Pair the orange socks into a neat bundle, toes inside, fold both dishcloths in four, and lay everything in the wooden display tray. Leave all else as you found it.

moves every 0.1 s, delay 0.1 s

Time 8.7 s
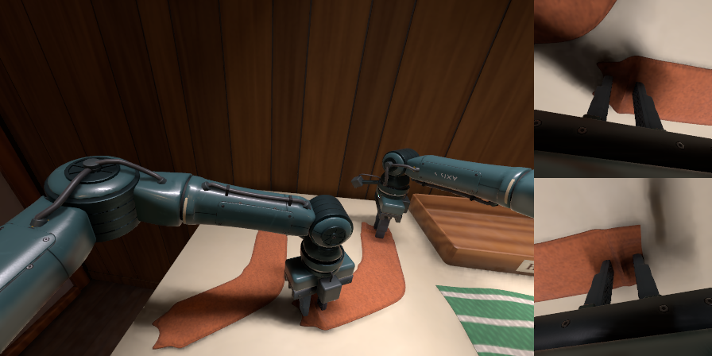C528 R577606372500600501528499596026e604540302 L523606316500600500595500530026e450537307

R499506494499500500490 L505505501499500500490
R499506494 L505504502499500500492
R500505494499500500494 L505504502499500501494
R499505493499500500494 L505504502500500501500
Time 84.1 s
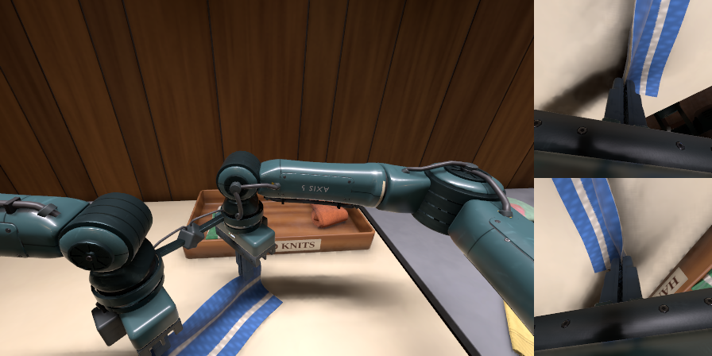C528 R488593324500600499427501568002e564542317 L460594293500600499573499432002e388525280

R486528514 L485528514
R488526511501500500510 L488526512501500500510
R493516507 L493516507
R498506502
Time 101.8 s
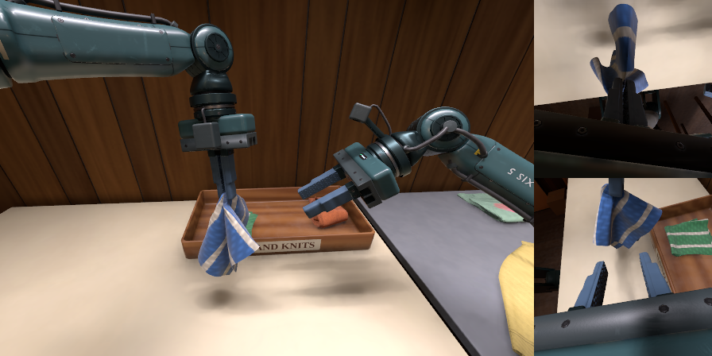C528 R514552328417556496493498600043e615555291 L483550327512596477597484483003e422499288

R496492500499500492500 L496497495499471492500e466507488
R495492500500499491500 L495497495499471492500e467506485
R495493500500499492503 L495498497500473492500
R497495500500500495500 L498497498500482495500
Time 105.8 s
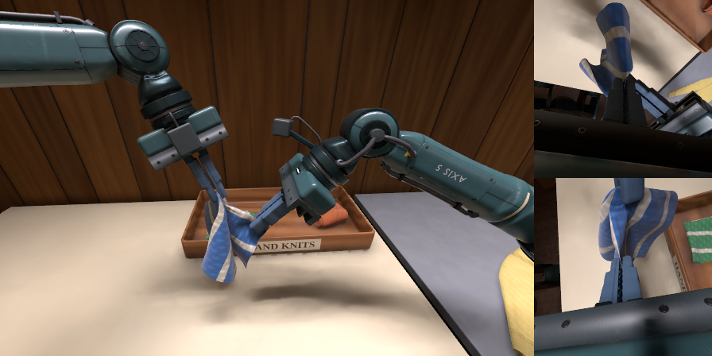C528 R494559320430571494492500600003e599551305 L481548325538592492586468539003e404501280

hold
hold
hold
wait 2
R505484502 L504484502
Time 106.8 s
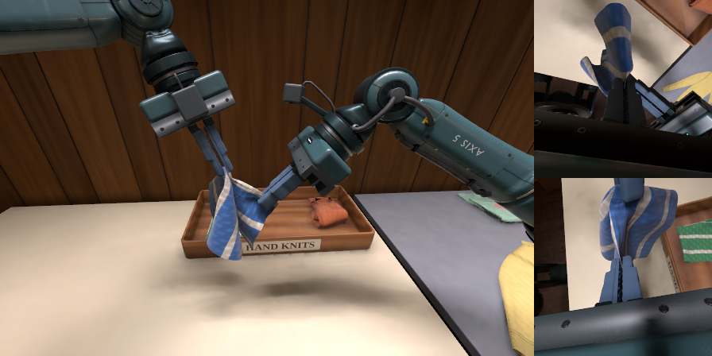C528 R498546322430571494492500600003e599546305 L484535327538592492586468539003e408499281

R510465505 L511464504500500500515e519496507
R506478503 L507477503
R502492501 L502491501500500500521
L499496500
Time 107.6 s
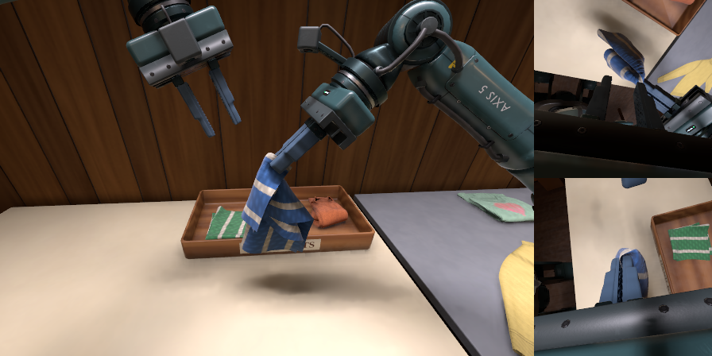C528 R502533323432574496493498600003e598538305 L483520328541591496588462527034e412498282

R504492501505502489500 L467498497522524493504
R503492501505502490500 L470505496522524493500e459522481
R502492501506502490500 L473513494522524493503e460527480
R501492500506501490500 L476520492522524493500e462533480
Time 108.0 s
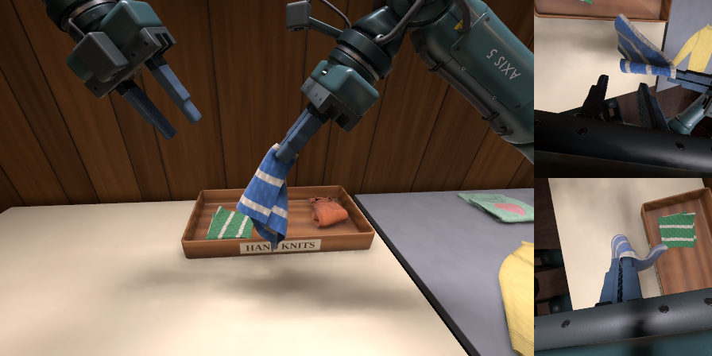C528 R504529324444583505495491599003e594530306 L469521326551585509585451481041e395506275

R501492500505501490500 L479526492522524493504e464537479
R501492501505502489500 L484529492522523493500
R502492501506502489500 L488530493522524493500
R502492500506502490500 L494531495522524493500
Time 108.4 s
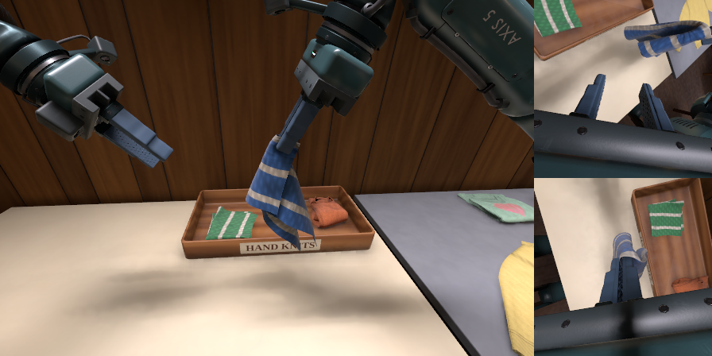C528 R504526324458590513495483598003e589522306 L461532322564575516565457438045e380521266

R501492500505501490500 L500533497522524493503
R501492501505501490500e490477493 L506534499523524493500
R501492501506501490500e493473489 L509534500523524493500
R502491500506502490500e493473487 L511534500522524493500
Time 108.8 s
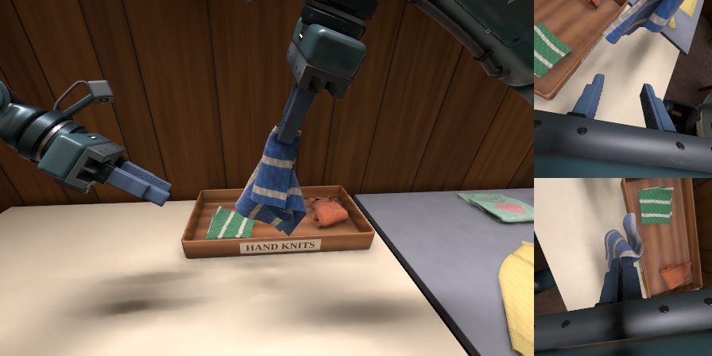C528 R505522324473594522494476597003e584513305 L462546321577562514534478408048e373535260

R501492500505502491500e492475488 L510533501521522493500e500518503
R500496500503501494500e495485492 L506521501513514496500
L502506500505505499503
R501500500
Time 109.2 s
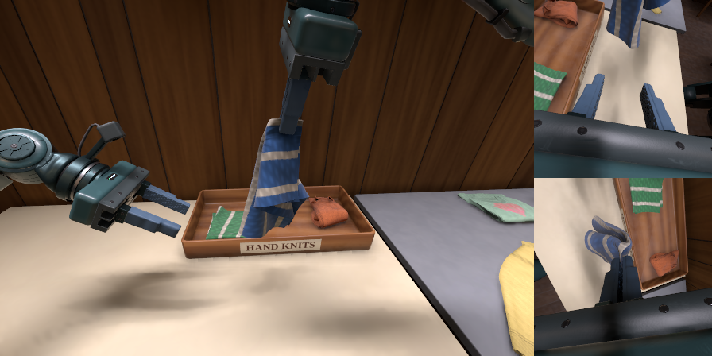C528 R505520324484595528493471595003e582503300 L465557322584554506508500400049e373542261

L500500500
hold
hold
hold
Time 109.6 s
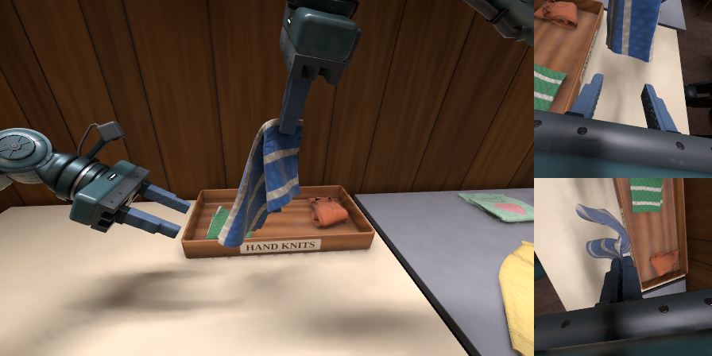C528 R506520324483595528493471595003e581503300 L465557322584554506508500400051e373542261

hold
hold
hold
hold
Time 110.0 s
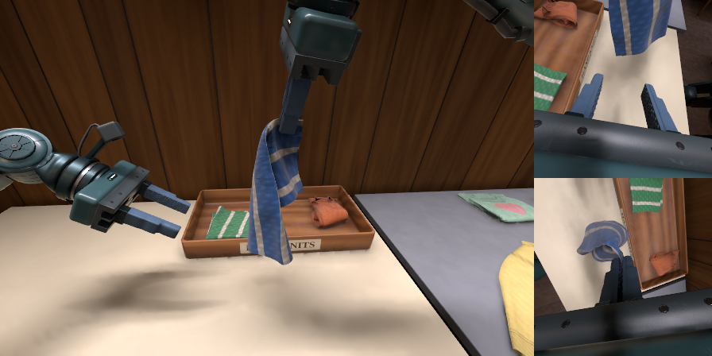C528 R506520324483595528493471595003e581503300 L465557322584554506508500400051e373542261

hold
hold
hold
hold
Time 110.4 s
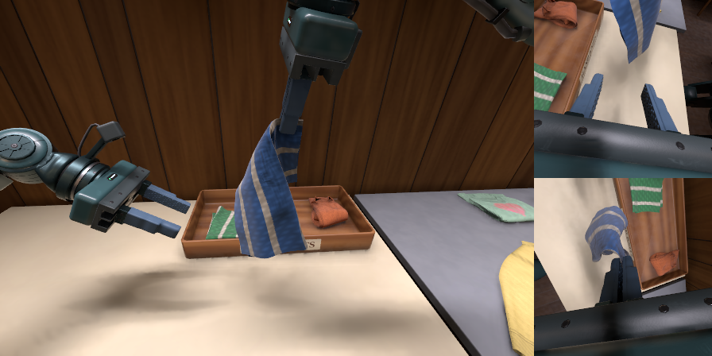C528 R506520324483595528493471595003e581503300 L465557322584554506508500400051e373542261

hold
hold
hold
hold
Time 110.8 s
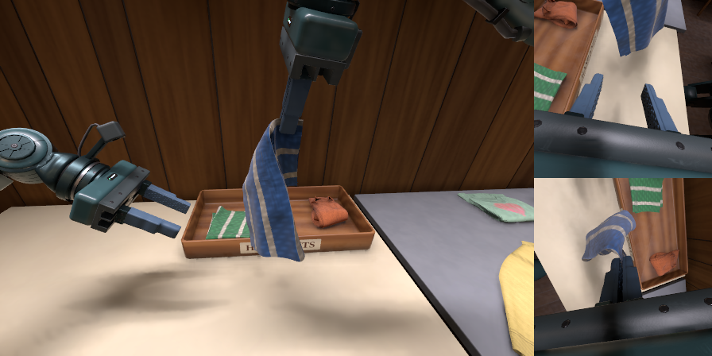C528 R506520324483595528493471595003e581503300 L465557322584554506508500400051e373542261

hold
hold
hold
hold
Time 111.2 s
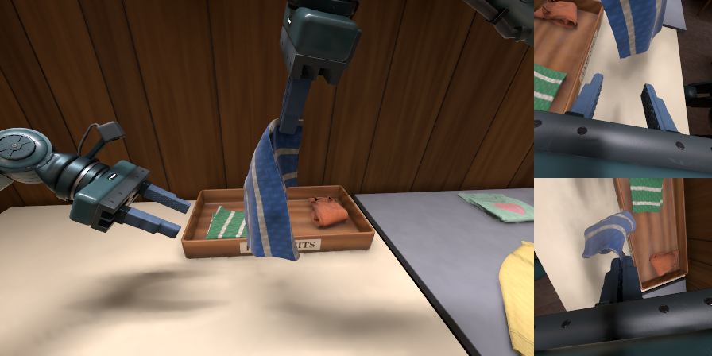C528 R506520324483595528493471595003e581503300 L465557322584554506508500400051e373542261

hold
hold
hold
hold
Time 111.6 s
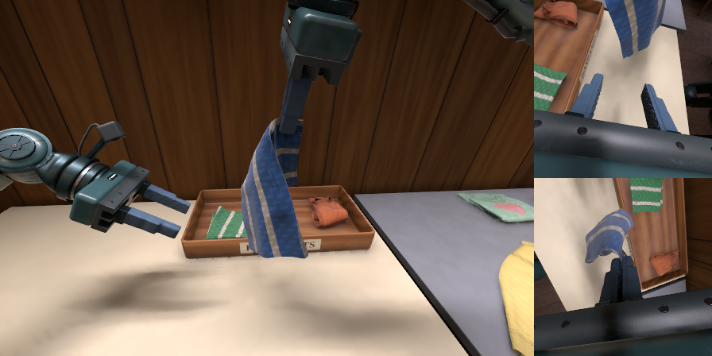C528 R506520324483595528493471595003e581503300 L465557322584554506508500400051e373542261

hold
hold
hold
hold
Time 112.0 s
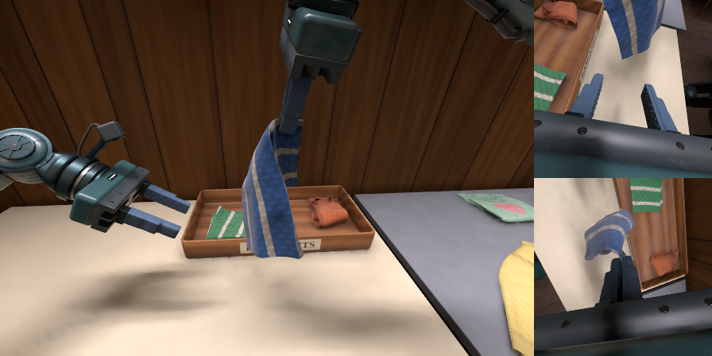C528 R506520324483595528493471595003e581503300 L465557322584554506508500400051e373542261

hold
hold
hold
hold
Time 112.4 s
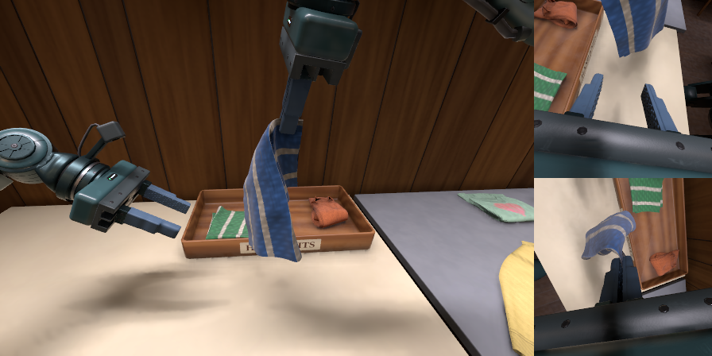C528 R506520324483595528493471595003e581503300 L465557322584554506508500400051e373542261

hold
hold
hold
hold
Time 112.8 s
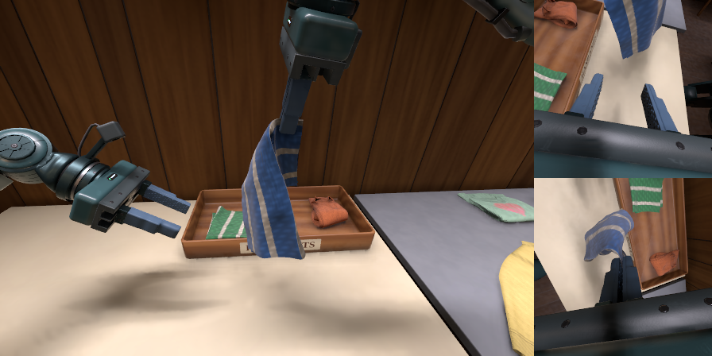C528 R506520324483595528493471595003e581503300 L465557322584554506508500400051e373542261

hold
hold
hold
hold
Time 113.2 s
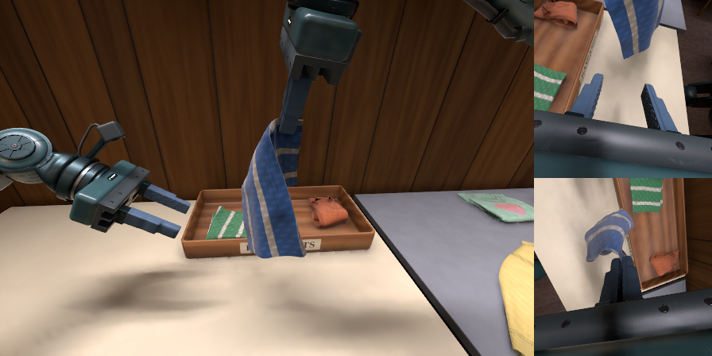C528 R506520324483595528493471595003e581503300 L465557322584554506508500400051e373542261

hold
hold
hold
hold
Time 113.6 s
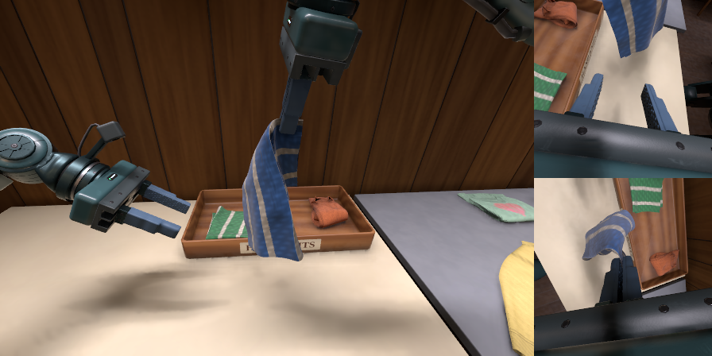C528 R506520324483595528493471595003e581503300 L465557322584554506508500400051e373542261

hold
hold
hold
hold
hold
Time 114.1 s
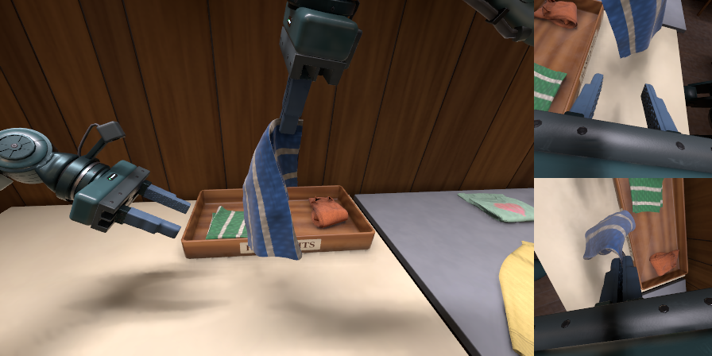C528 R506520324483595528493471595003e581503300 L465557322584554506508500400051e373542261

hold
hold
hold
hold
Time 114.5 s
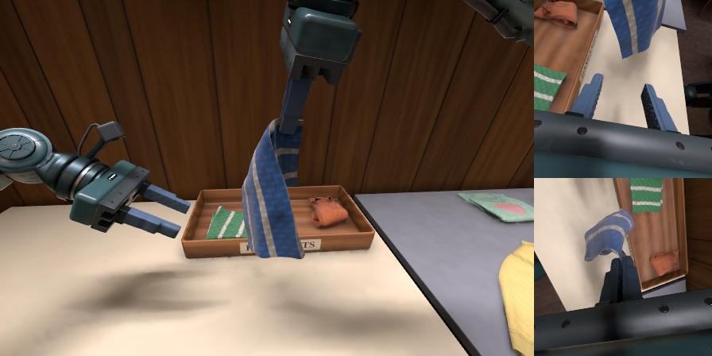C528 R506520324483595528493471595003e581503300 L465557322584554506508500400051e373542261

hold
hold
R500500500499510502500e502491493 L502498498500497499500
R500500500498520505500e502486489 L504497497500495498500
R500499499498523505500 L504496496501494498500
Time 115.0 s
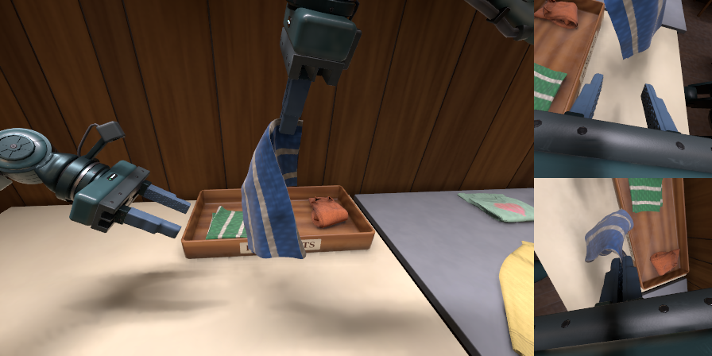C528 R505520324484595528499471596003e582502299 L466557321584553508509500400051e372542260

R500500500498524505500 L505496496501493498500
R500500500497524505500 L505496497501493498500
R500500500497524506500 L504497497500493498500
R500500500497524505500 L504497497500493498500
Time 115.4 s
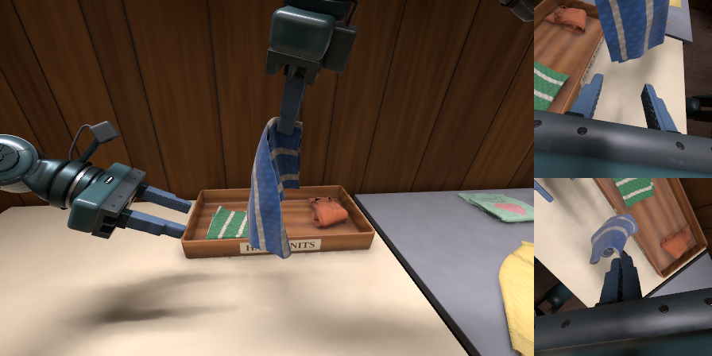C528 R506520324487594530534476591002e582498296 L468555320585551517519501402051e371542257

R500500500497524505500 L505497496500493498500
R500500500498524505500 L505496496501493499500
R500500500498524505500 L505496496501494499500
R500500500497524505500e496492494 L505496497500494498500
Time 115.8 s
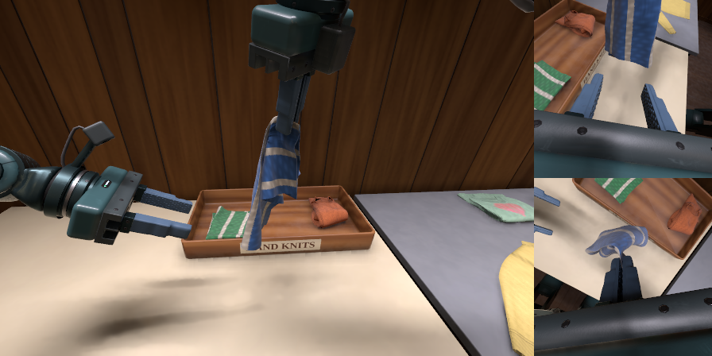C528 R506520324490595530566483573002e580496295 L470554318583549526530501404051e370541254

R500500500497524505500 L504497497500493498500
R500500500497524505500 L504497496501493498500
R500500500498524506500 L505496496501494498500
R500500500498524505500 L505497497500494498500
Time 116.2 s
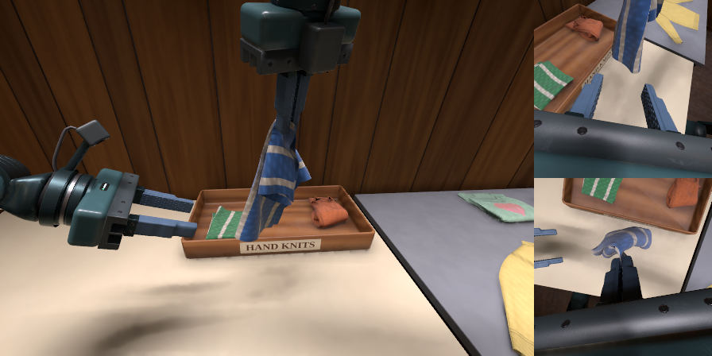C528 R506520324494595529589491546002e579493293 L472552317582546535539501408051e369540251

R500500500497524505500 L505496496500493498500
R499499500497524505500 L505496496501493498500
R500500500497524505500 L505497496501494498500
R500500500498524505500 L505497496500494498500
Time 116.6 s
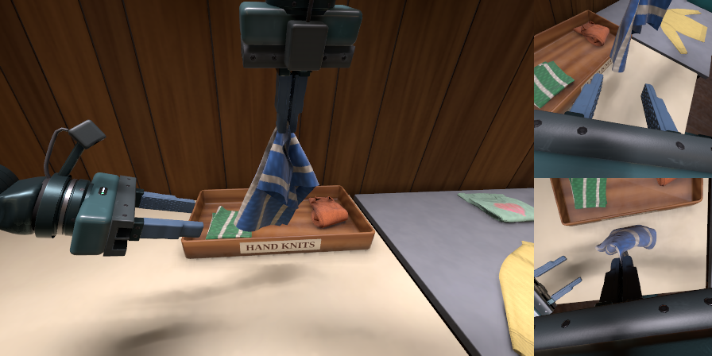C528 R505520324497596527599500511002e577491291 L474551315579543543548500412051e369539250

R500500500498523505500 L504497497500494498500
R500500500498514503500 L503497498501496499500
R500500500499505501500
hold
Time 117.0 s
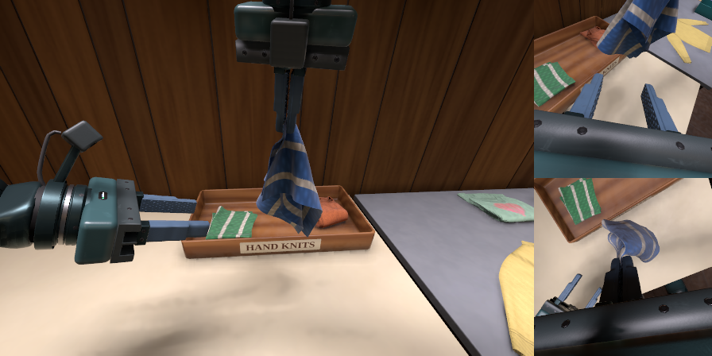C528 R505520324498597525598506482002e576490290 L476550314576541550555500416051e369538250

hold
hold
hold
hold
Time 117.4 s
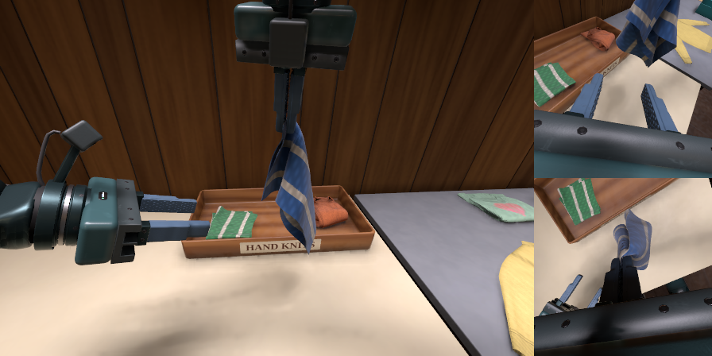C528 R505520324499597525598506481002e576490290 L476550314576541550555500417051e369538250

hold
hold
hold
hold
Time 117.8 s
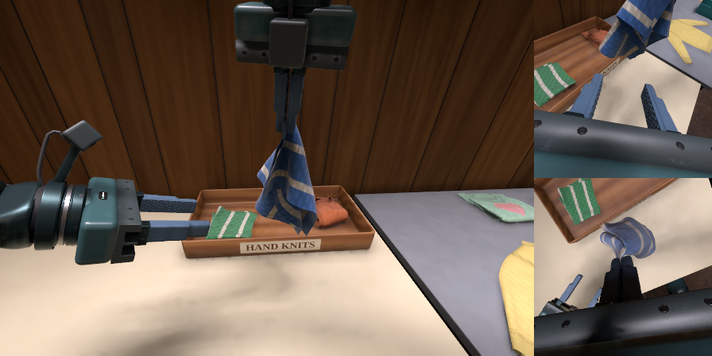C528 R505520324499597525598506481002e576490290 L476550314576541550555500417051e369538250

hold
hold
hold
hold
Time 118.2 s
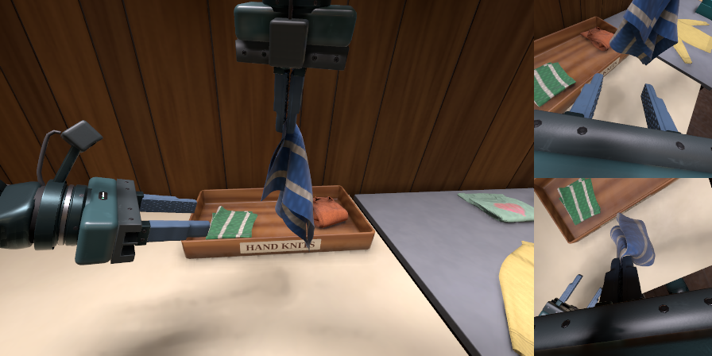C528 R505520324499597525598506481002e576490290 L476550314576541550555500416051e369538250

hold
hold
hold
hold
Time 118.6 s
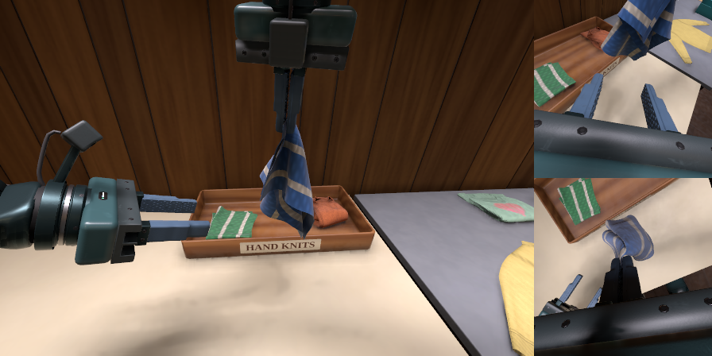C528 R505520324499597525598506481002e576490290 L476550314576541550555500416051e369538250

hold
hold
hold
hold
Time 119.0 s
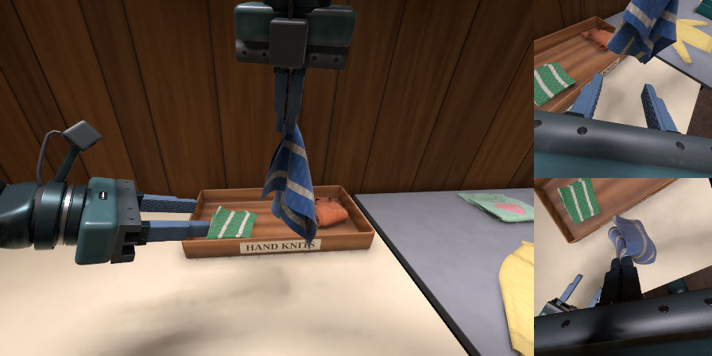C528 R505520324499597525598506481002e576490290 L476550314576541550555500416051e369538250

hold
hold
hold
hold
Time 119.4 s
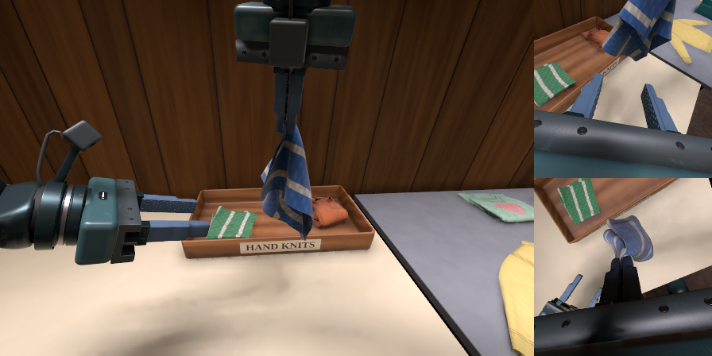C528 R505520324499597525598506481002e576490290 L476550314576541550555500416051e369538250

hold
hold
hold
hold
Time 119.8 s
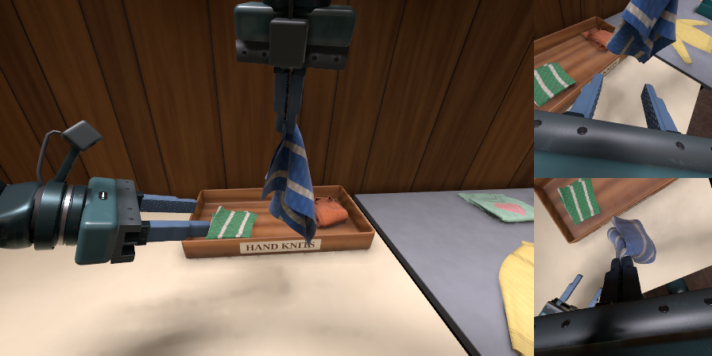C528 R505520324499597525598506481002e576490290 L476550314576541550555500416051e369538250

hold
hold
hold
hold
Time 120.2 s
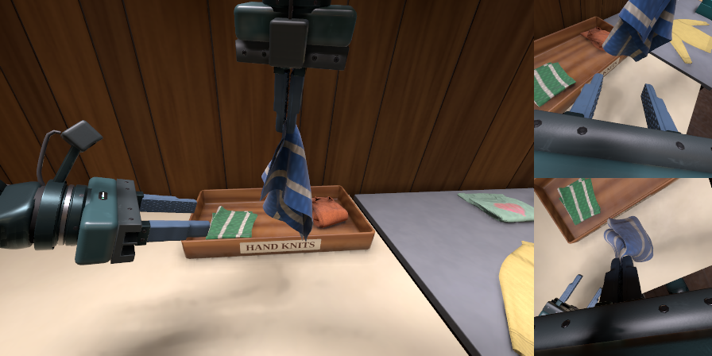C528 R505520324499597525598506481002e576490290 L476550314576541550555500416051e369538250

hold
hold
hold
R500500500500494500500 L498503509502508499500
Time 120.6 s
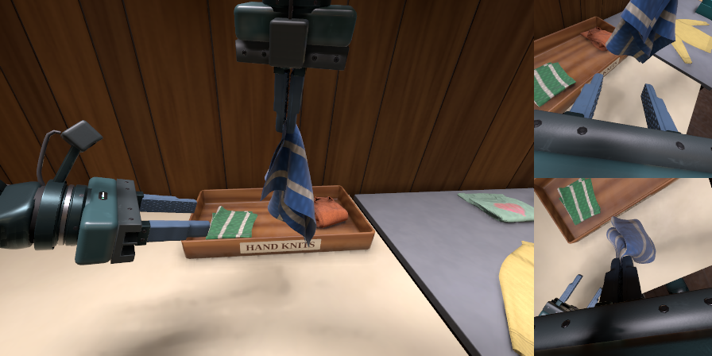C528 R505520324499597525598506481002e576490290 L476550314576541550555500416051e369538250

R500500500500488500500 L497505518505515499500
R500500501500486500500e507503501 L497505524506517498500
R500500500500485501500 L498504523507518498500
R500500500500485501500 L500504521507519498500
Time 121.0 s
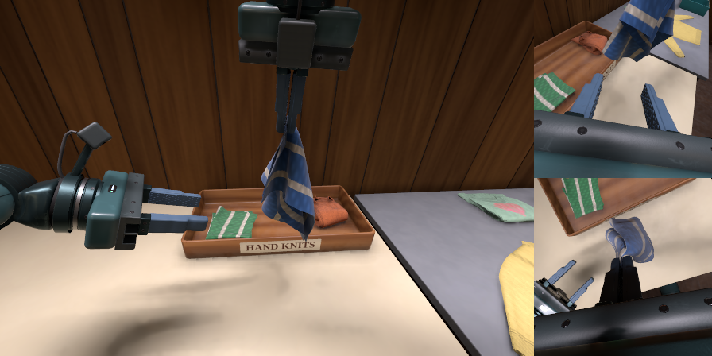C528 R505520324495597524600506495002e577491291 L475551320585538538540504408051e370541253

R500500500500485500500 L504505520507519498500
R500500500500485500500 L507505520507518498500e516513532
R501500500500486500500 L509504520507518498500e520511535
R501500500500486500500 L510503519507519498500e522513534
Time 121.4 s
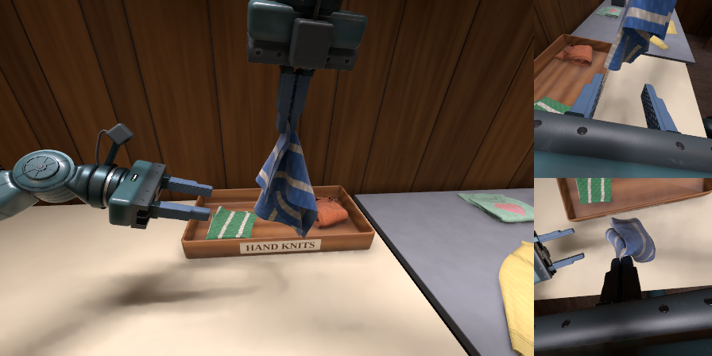C528 R505520324489597522598507517002e580493292 L476553329593532516513512402051e375548265

R500500500500486500500 L510504518506517498500e526518534
R500500500501491500500 L506503511504510499500
R500500500
L500499500500500500500
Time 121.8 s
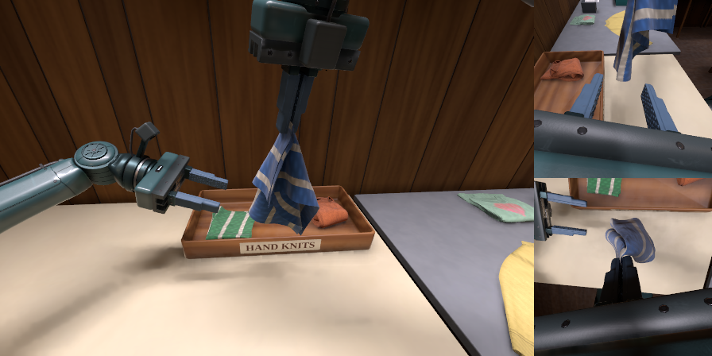C528 R506520324486597520594507535002e581495294 L479554336596529496490520402051e384554278

hold
hold
hold
hold
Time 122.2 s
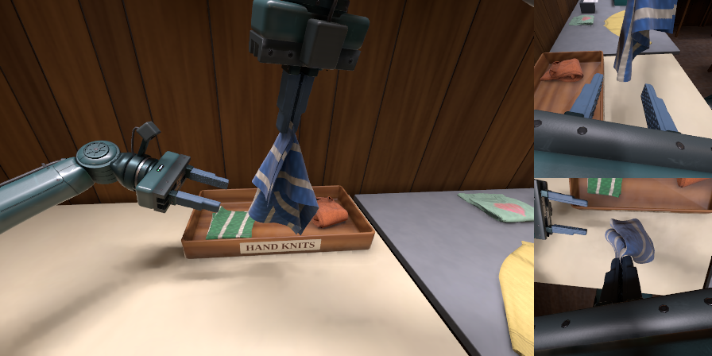C528 R506520324486597521593506535002e581495294 L479554336596529496490520403051e384554279

hold
hold
hold
hold
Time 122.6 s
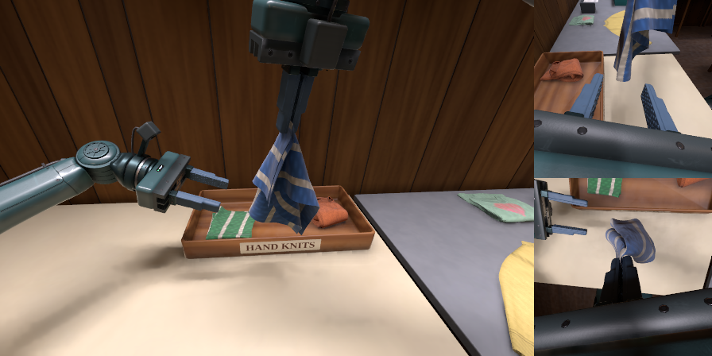C528 R506520324486597521594506535002e581495294 L479554336596529496490520402051e384554279

hold
hold
hold
L513503500497499503500
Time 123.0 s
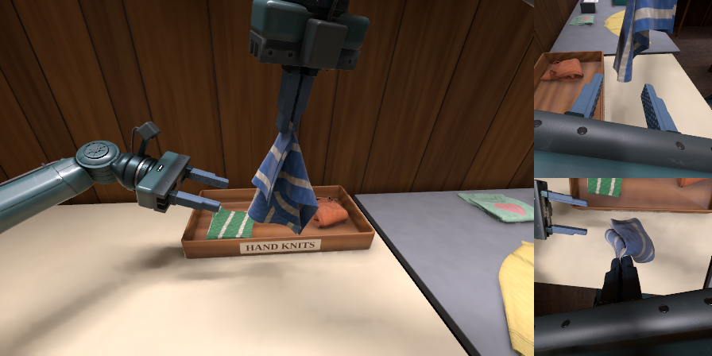C528 R506520324486597521594506535002e581495294 L479554336596529496490520402051e384554279

L526506499494497506500
L531507498495497506500
L527507498496498504500
L524507499
